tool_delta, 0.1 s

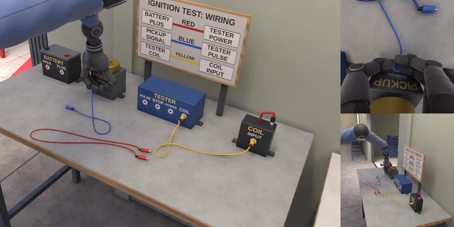R -229 728 1255, 4 99 10, -93 0 37, 5, tips 0 -16 159, 15 3 157, -15 19 163. Base. Camera 778, 4 55 84, 100 -8 0

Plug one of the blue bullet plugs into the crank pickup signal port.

R507503501500501505522t500493500i500522502m500510497 B500500500
